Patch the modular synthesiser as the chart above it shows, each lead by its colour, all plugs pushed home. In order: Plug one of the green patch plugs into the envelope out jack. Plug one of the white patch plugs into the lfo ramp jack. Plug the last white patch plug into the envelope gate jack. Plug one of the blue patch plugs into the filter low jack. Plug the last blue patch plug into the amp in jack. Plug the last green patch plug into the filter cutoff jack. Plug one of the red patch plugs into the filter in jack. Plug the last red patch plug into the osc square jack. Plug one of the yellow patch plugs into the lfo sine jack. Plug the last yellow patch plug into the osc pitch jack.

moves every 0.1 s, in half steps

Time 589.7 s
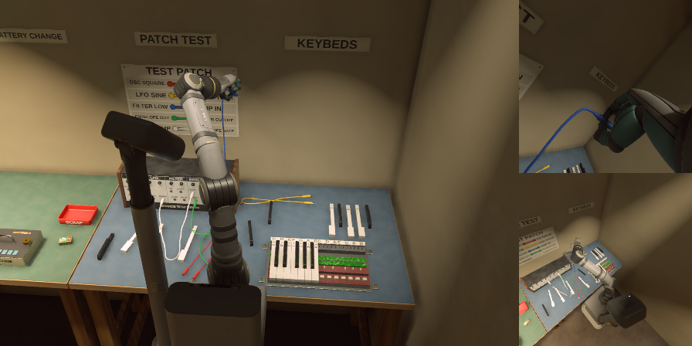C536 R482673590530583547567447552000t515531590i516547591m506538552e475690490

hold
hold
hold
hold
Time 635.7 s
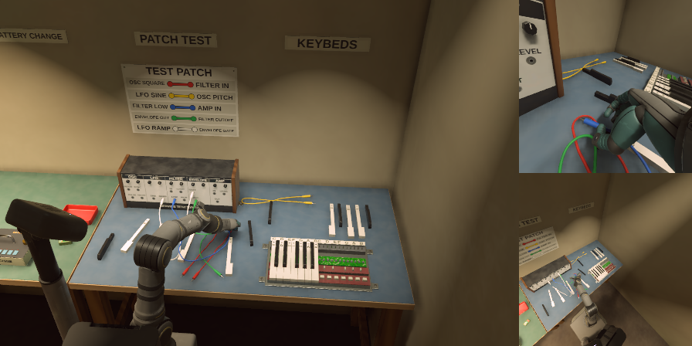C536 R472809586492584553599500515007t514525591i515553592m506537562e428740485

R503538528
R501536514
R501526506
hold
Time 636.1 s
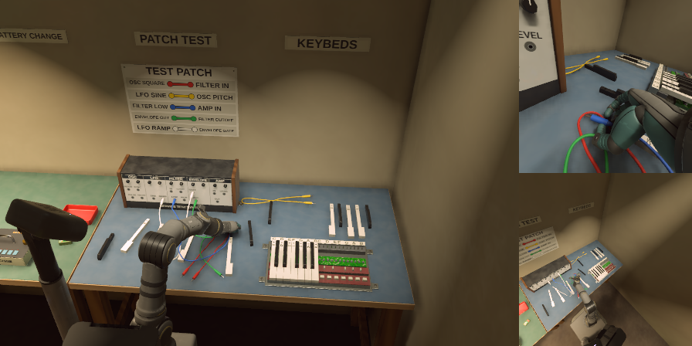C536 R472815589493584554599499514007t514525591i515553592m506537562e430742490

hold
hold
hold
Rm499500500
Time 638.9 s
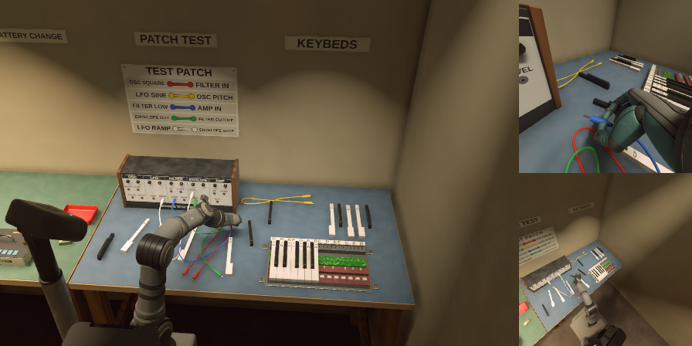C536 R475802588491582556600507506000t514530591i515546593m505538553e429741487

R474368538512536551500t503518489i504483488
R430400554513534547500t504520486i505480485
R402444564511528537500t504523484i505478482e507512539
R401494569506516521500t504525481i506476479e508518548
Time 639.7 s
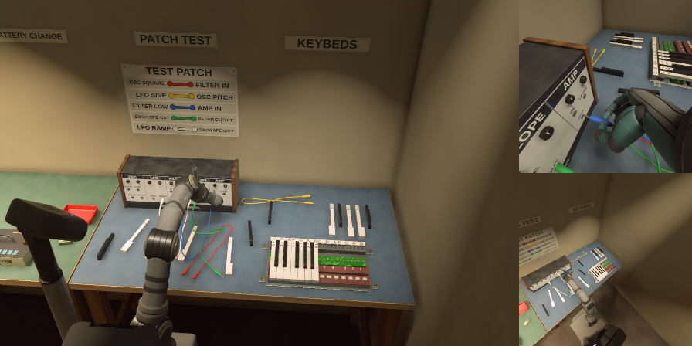C536 R456793605482574565593534488000t514530591i515547593m505538553e432745498

Rt504521485i505479483m500501498
Rt503517489i504483487
Rt503516490i504484488
R500500500m500500501
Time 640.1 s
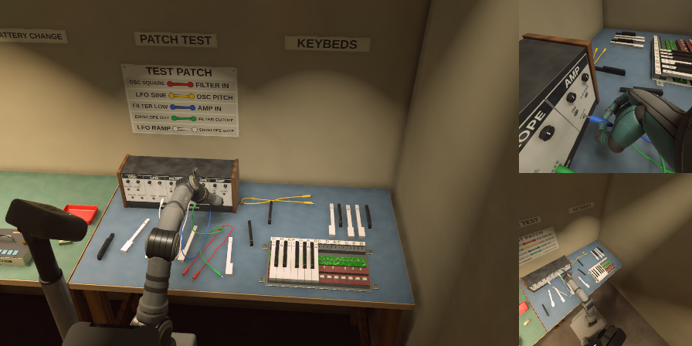C536 R456794606482574565593534488000t514530591i515546593m505539551e432746499

hold
hold
R502498507496502502500
R503496513490502502500
R502496517487502503500
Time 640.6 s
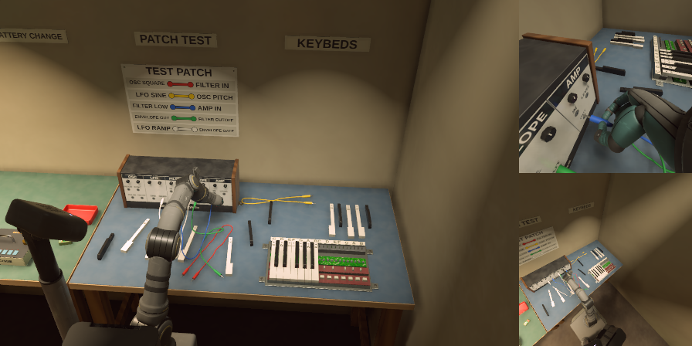C536 R456794607482575564593534487000t514530591i515546593m505538552e432747500

R502498517487502503500
R501498514
R501498511
R502498507
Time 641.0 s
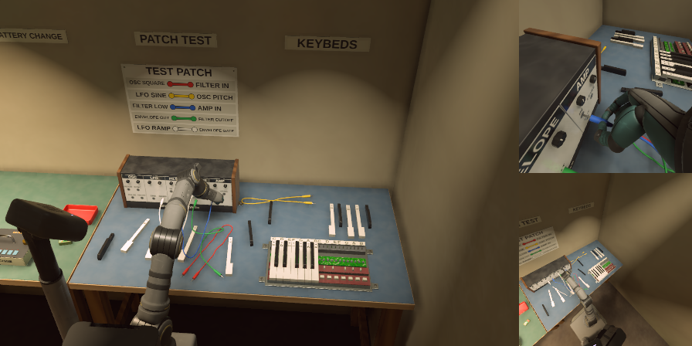C536 R456793609481578559593534484000t514530591i515546593m505538552e433750505

R501500506
hold
hold
hold
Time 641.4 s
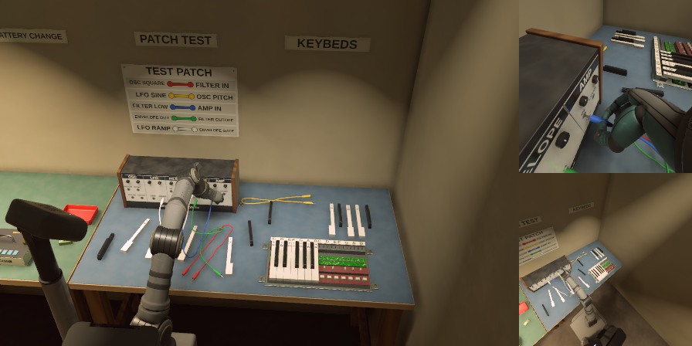C536 R456793610481578559593534484000t514530591i515546593m505538552e433750506

hold
hold
hold
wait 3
R502500504
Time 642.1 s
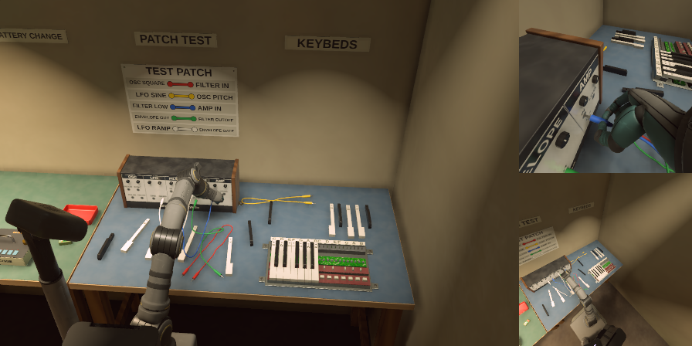C536 R456793610481578559593534484000t514530591i515546593m505538552e433750506

R502500507
R501500511
R501500514t503518489i504483487
R500500516t504520487i505480485
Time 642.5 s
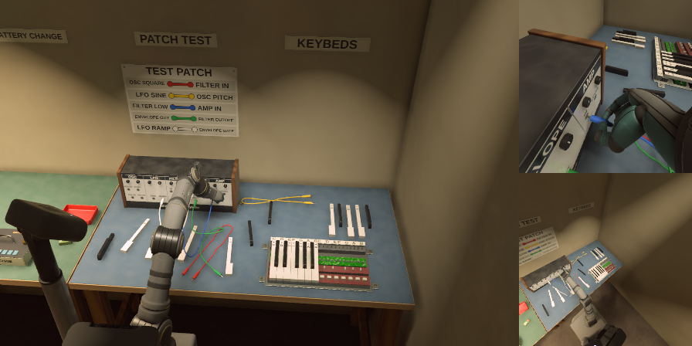C536 R456793611481578559593534484000t514530591i515546593m505538552e434751507

R499500517t504523484i505478482
R499498517t505525481i506476479
R499498520t506527478i507475475
R499498520t508528476i508473472
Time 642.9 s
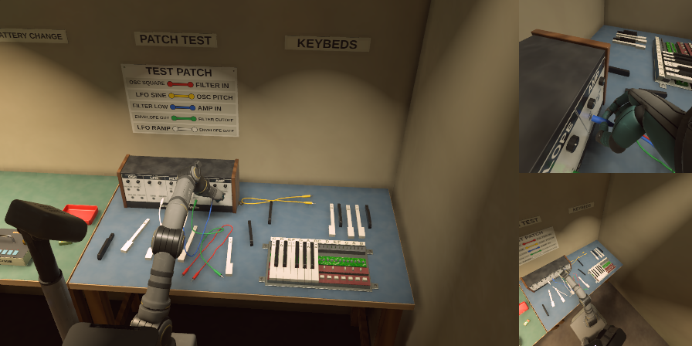C536 R456793613481578559593534484000t512531591i515547593m505538552e434752509

R499500520
hold
hold
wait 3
R499500504t504516490i504483488
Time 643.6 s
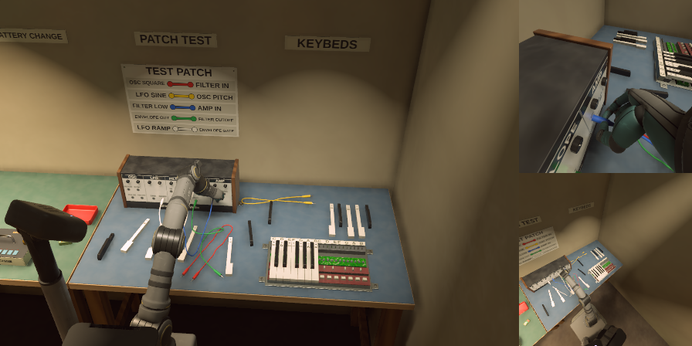C536 R456793613482578559593534484000t512532590i515548593m505538552e434753510

R498500499t500499500i500499500
R497500497i500501500
R498498496t500498500i500502500
R501484483t500498500i500502500
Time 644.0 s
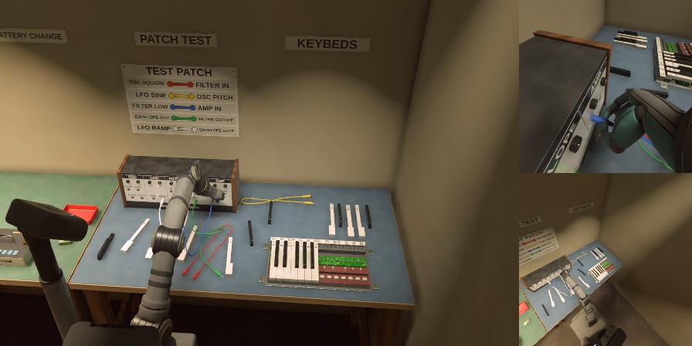C536 R456793613481578560593534484001t512530591i515549594m505538552e434752509

R507466462502498501500t500497500i500502500
R513452423507490501500t501492500i499507498m500499504
R514450390513476497500t501494500m500498506
R512462368514454486500t502496500i500504499m500498506
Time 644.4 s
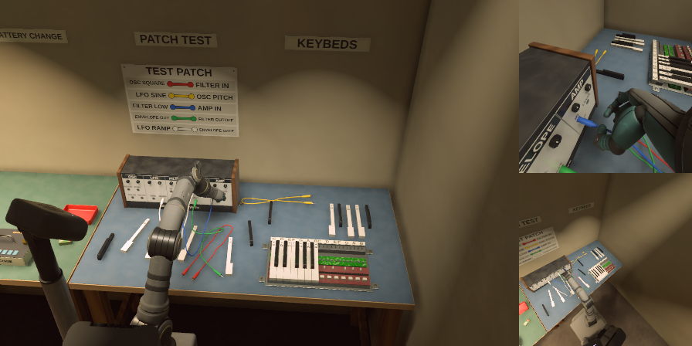C536 R458787604478576561593535490009t513524591i514555592m505537555e432745497

R507476364513436472500m500499506
R503490379505426455500
R501494398497424443500m500500503
R498496416488424436500
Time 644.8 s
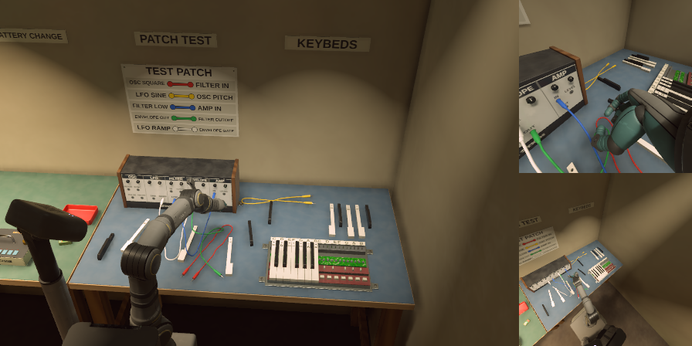C536 R458784583472578556595515528010t514523591i515556592m505536561e421738474

R497494431480426432500
R497496441473428432500
R496496448469430434500
R495498452465432435500
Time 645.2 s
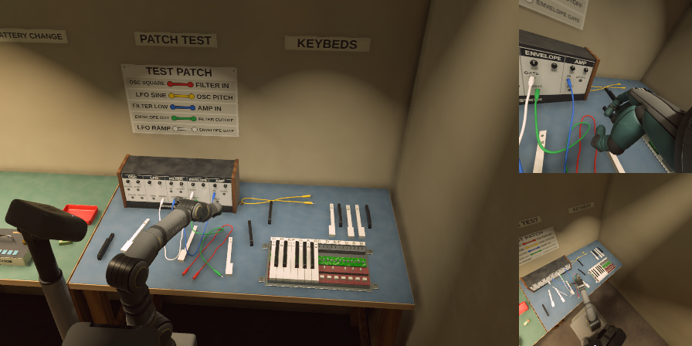C536 R458783571486592536576487564010t514523591i515556592m505536562e415738464

R494498457461432437500
R494498459458432440500
R493500464456430443500
R495502465453430447500
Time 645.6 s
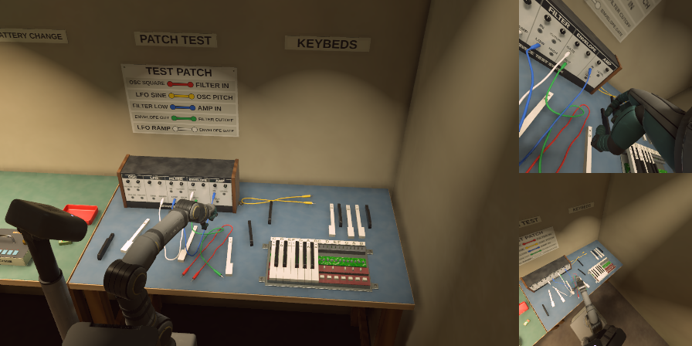C536 R458783563510599514540484590010t514523591i515556592m505536562e416739460

R494504467452428448500
R494506467451426453500
R494508469448426456500
R494510469446424459500
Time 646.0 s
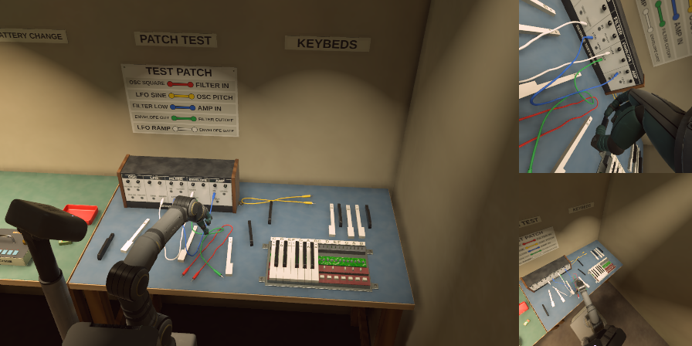C536 R457784558532595498503501600010t514523591i515556592m505536562e418739459

R494512469446424462500
R493514471445424466500
R494518472444422470500
R496522476442422473500
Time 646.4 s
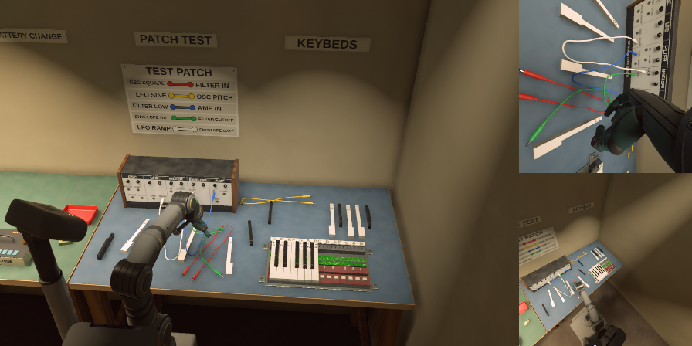C536 R457786552557581490461538584010t514523591i515556592m505536562e420738461

R496524476441422478500
R496524476440422482500
R499524476438422488500
R500524477435422491500
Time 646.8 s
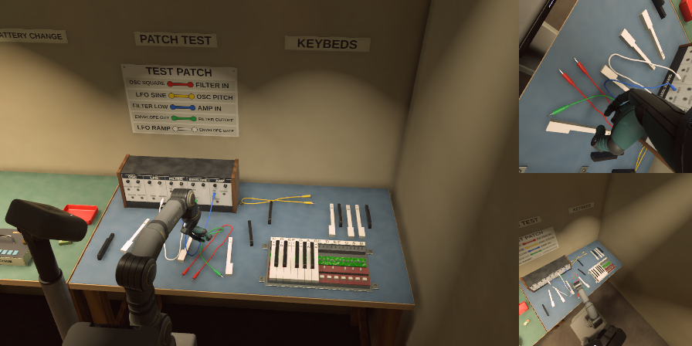C536 R457790548570571493438566543010t514523591i515556592m505536562e421738467

R502526478435422494500
R504526480434424498500
R506526479434426506500
R509526482430428510500
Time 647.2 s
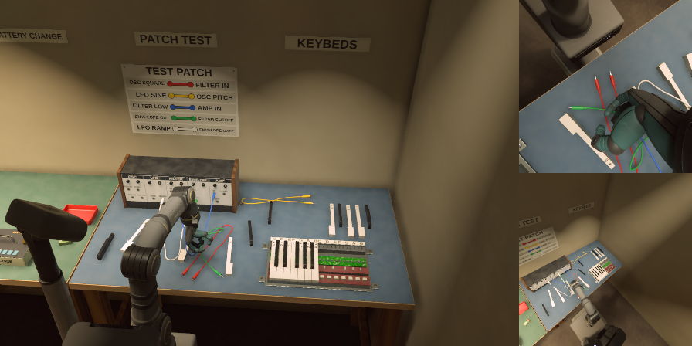C536 R457794544573568499433573488010t514523591i515556592m505536562e423738475

R509526482429430515500
R510528485428432519500
R510530485429436525500
R510532488428442532500
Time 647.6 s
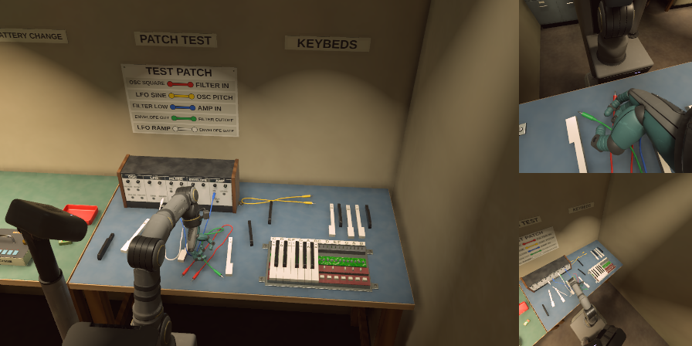C536 R458798541567574498442551437010t514523591i515556592m505536562e424740486

R509534492428446535500
R508534496434454531500
R507532498445462527500
R504532498462474518500
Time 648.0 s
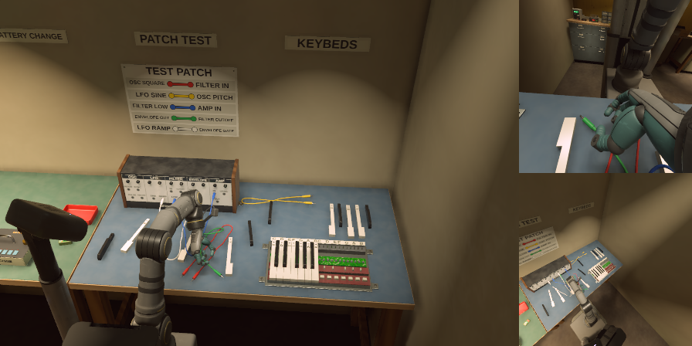C536 R459803540556582487456516412010t514523591i515556592m505536562e426745498

R503530500477484512500
R500522500
R500512500
hold
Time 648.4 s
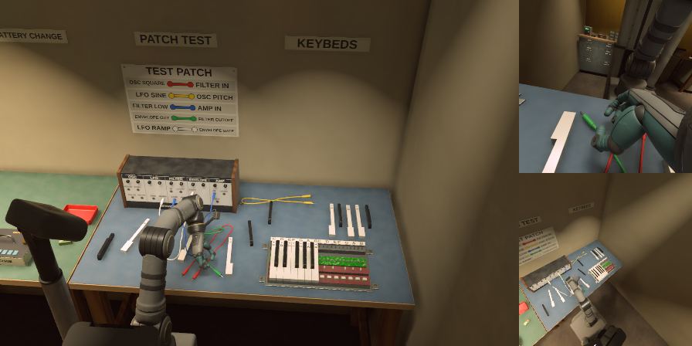C536 R459808539552583480464500407010t514523591i515556592m505536562e427746502

hold
hold
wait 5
R515504491498504496500
R524512483496510492500
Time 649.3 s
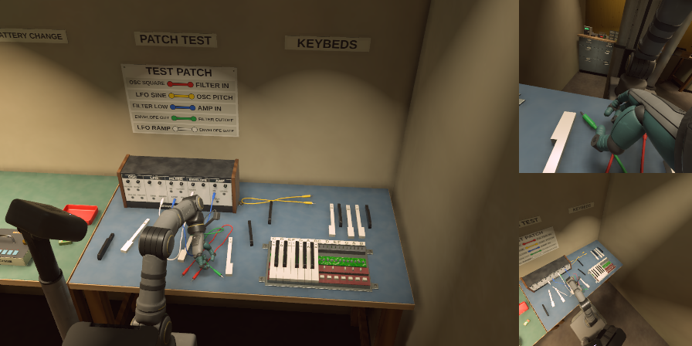C536 R460809539553583480463501407010t514523591i515556592m505536562e427746502

R530524478493516489500
R526534480493516489500
R519540487496512492500
R512538492
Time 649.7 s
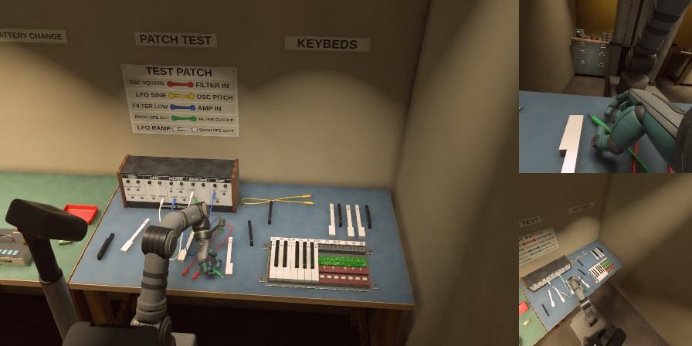C536 R464814536555579473456500410010t514523591i515556592m505536562e429748504

R505526497
hold
R500504500500500500500i499500499
hold
Ri499500500
hold
Rt500505500i500496500
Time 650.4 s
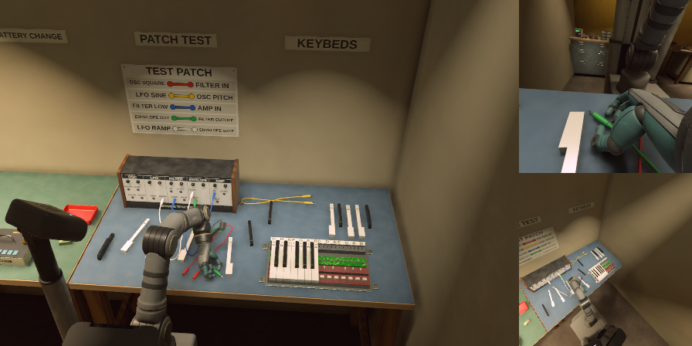C536 R465816535556579473455500411010t515523590i514556591m505536562e429749505

hold
Ri501495500
hold
Ri501495500
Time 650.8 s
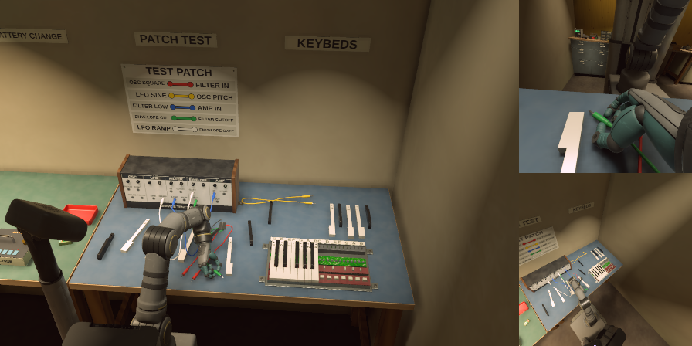C536 R465816535555579473455500411005t515527590i515552591m505536562e429749505

Ri500495500
R502502501t499502500
Rt499503500i500495500
Rt500499500i500499500
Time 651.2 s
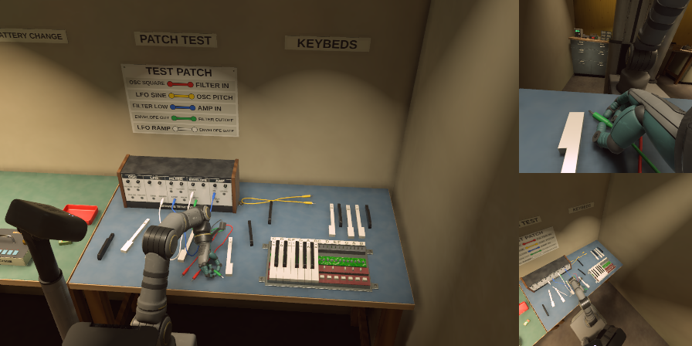C536 R465816535555579472455500411002t515528591i515549592m505536562e429749505

Rt501510494i502490493m500500499
Rt503521486i505481485m500500498
Rt504527480i506477479m500500497
Rt503523484i505480483m500500497
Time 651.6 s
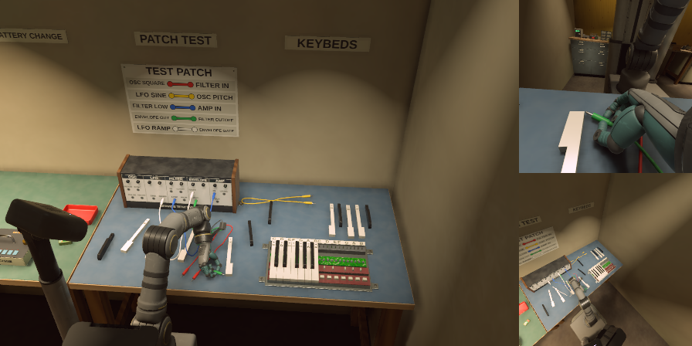C536 R465816535555579472455500411000t515530589i516547590m505536560e429749505

Rt504525482i506478481m500500497
Ri506477480m500500497
hold
Rt504524481m500500497
hold
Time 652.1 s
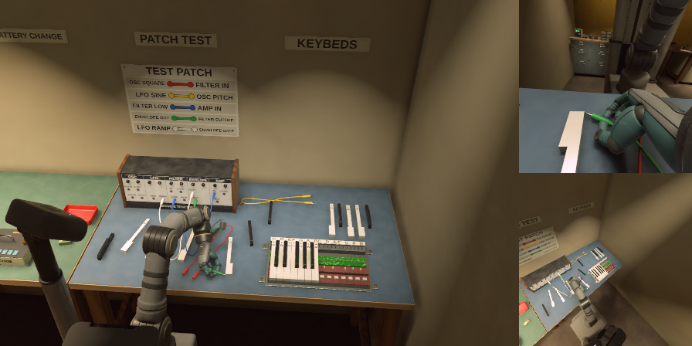C536 R465816535555579473455500411000t515530589i516547591m505536555e429749505

hold
R500500500i506477479m500501498
R502498501
hold
hold
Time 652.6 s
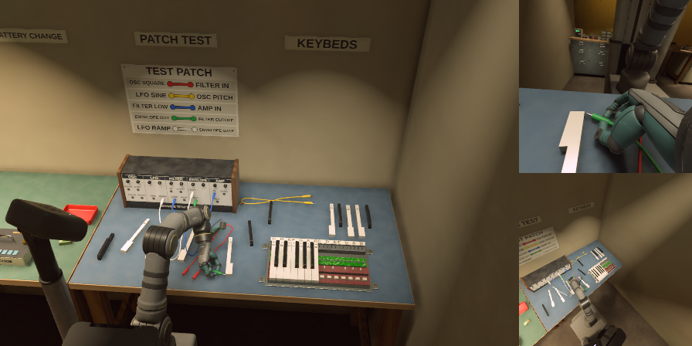C536 R465816535555579473455500411000t515531590i515547591m505537553e429749505

Rt504521484i506479482m500501499
Rt503518488i504482486m500501498
Rt503514491i504485489
Rt502510494i503488492
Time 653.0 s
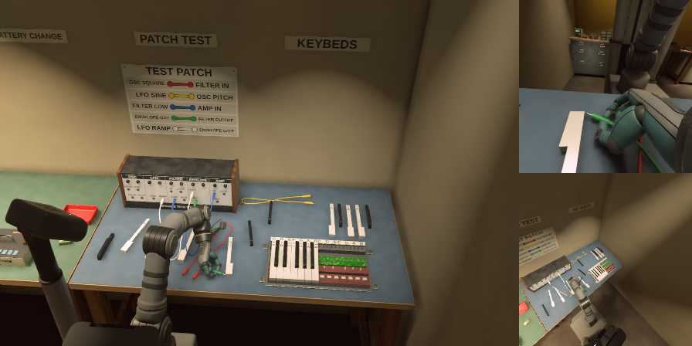C536 R465816535555579473455500411000t515531590i515547591m505538551e429749505

R500496500
R494480501500502500500
R488462498503506497500m500500501
R482450491514528489500
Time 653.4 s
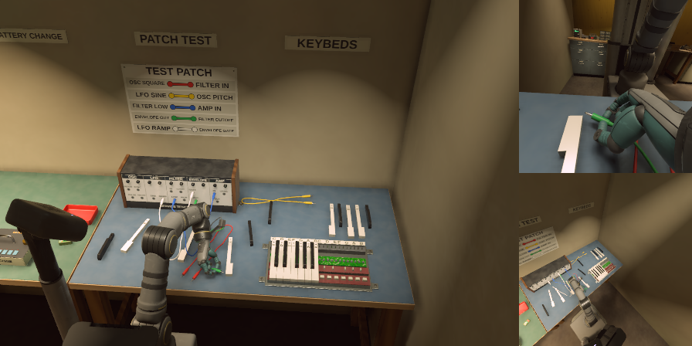C536 R464814535555579472454501411000t515530589i516547591m505538551e429748504

R478450482529552477500
R476456473541574469500
R476462470546584465500
R473462476544586468500t502514492i503487490m500500501
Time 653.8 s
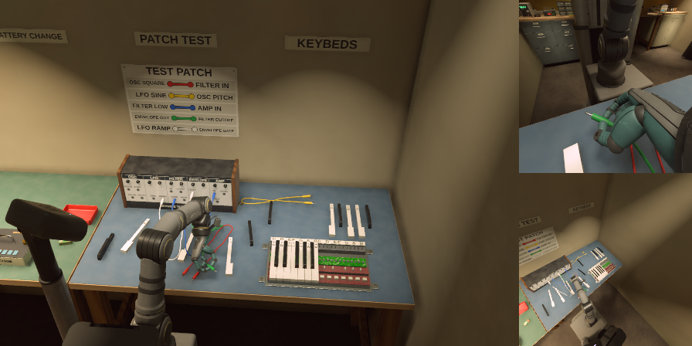C536 R460805531557576467426529439000t515530589i516547591m505538552e427743495

R472462490541588474500t503517490i504484488
R472460506540590479500t503519488i504482486
R475460521541594482500t504521485i505480483
R478462531535598485500t504524483i506478481
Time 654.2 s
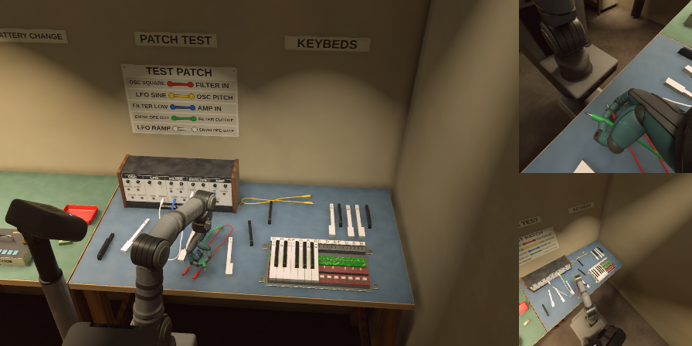C536 R455799532547578458413548491000t515530589i516547591m505538553e426740486

R481464536529600493500t504525482i506478479
R484466541524600496500t505527480i507475477
R487468541520602501500
R489468542516602503500
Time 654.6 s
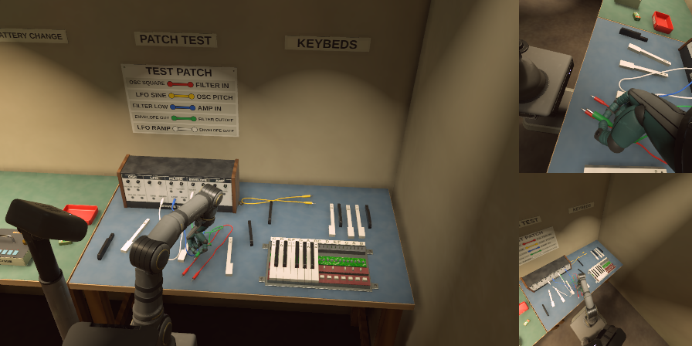C536 R451794538522583449425548546000t515532589i516547591m505538553e427739483

R487468541512604507500
R487468541508604512500
R489470542503604515500
R489470542499602517500
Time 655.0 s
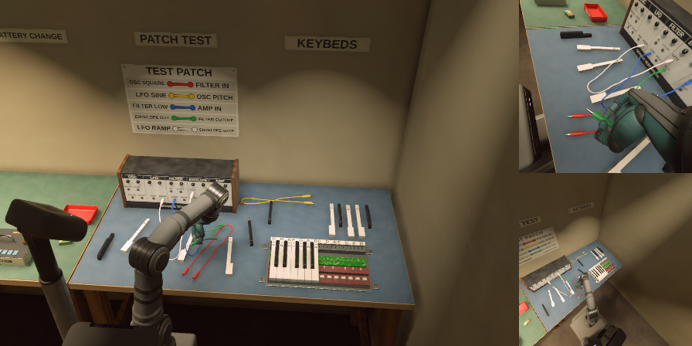C536 R448789544486586450461541582000t515532590i516547591m505538553e427739481

R486468543495602519500
R484466541492602519500
R483466543491602521500
R482466547486602520500
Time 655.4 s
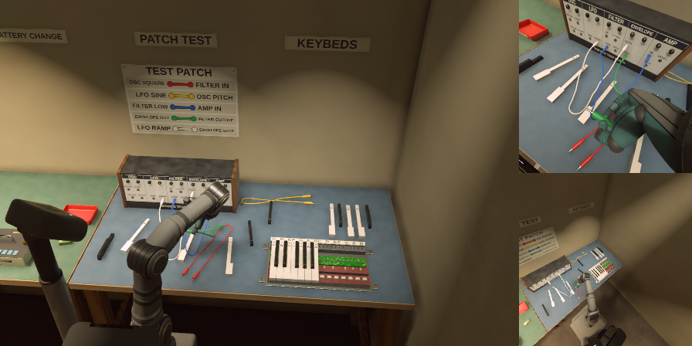C536 R444783552452580465507544590000t515532590i516547591m505538553e426738478

R480466550485600519500
R473466558481600513500
R468470564481600505500
R462478575481602495500
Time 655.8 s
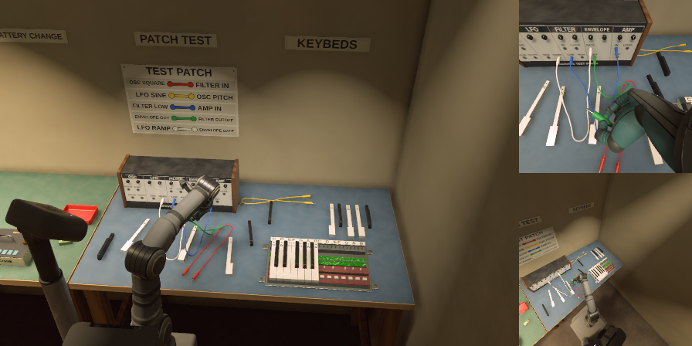C536 R439778562434574490550554568000t515532590i516547591m505538553e425738477

R458490584481602485500
R453506590487598471500
R450522593494594459500
R449536595507586444500
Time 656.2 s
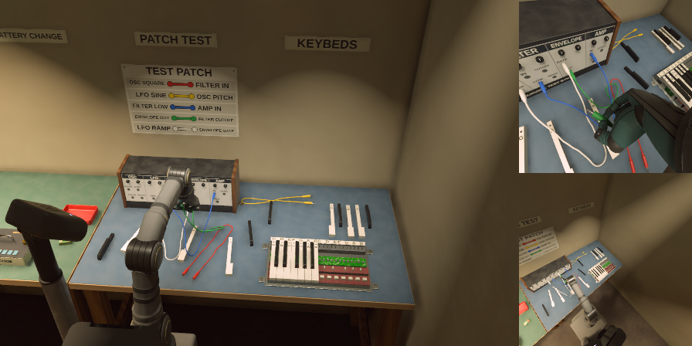C536 R432779577449584517585546526000t515532590i516547591m505538553e423739482

R449544598520576434500
R450550603535562428500
R453554606544548427500
R461554605543534437500
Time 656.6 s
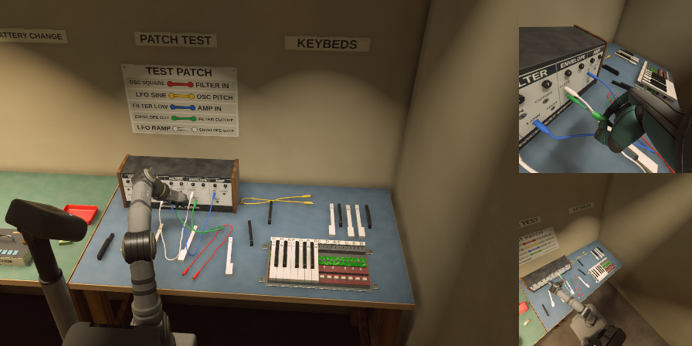C536 R425787595495590543600507498000t515532590i516547591m505538553e417742493

R473552597536522452500
R489542581523512472500
R498532560
R505518535
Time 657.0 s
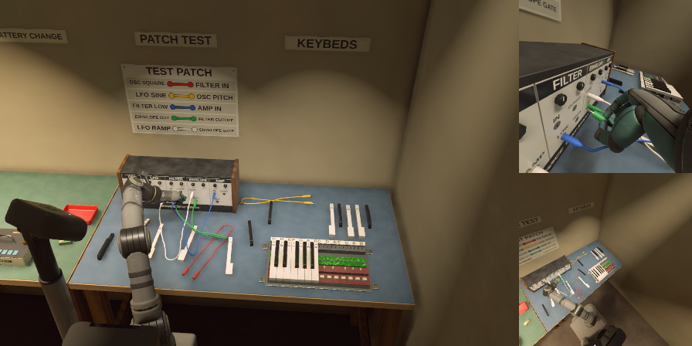C536 R423794608513583554599491490000t515532590i516547591m505538553e410750506

Rt505523484i506477481m500500499
Rt504519487i505480484m500500498
R502500501t503516491i504483488
Rt502512493i503486491
